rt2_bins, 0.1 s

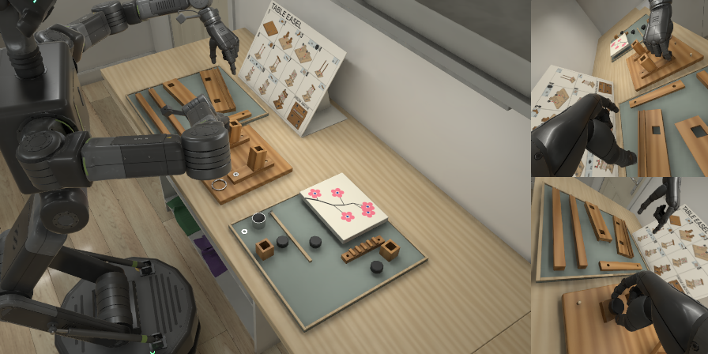R 400 71 926, 1 0 -100, 47 88 0, 9, tips 2 30 124, 27 62 125, 7 45 70, -10 41 62, -22 41 56. L 505 343 1013, 0 0 -100, -50 87 0, 56, tips 15 2 124, 15 -95 125, 6 -44 74, -10 -40 66, -22 -39 60. Base. Camera 237 -1059 1887, 20 68 -70, 96 -28 0

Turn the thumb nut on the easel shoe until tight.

0 128 128 128 128 128 128 255 129 128 128 126 128 128 128 128 128 128 128 128 128 128 128 128 128 128 128 128 128 106 128 128 128 128 128 128 128 128 128 128 128 128 128 128 128 128 128 128
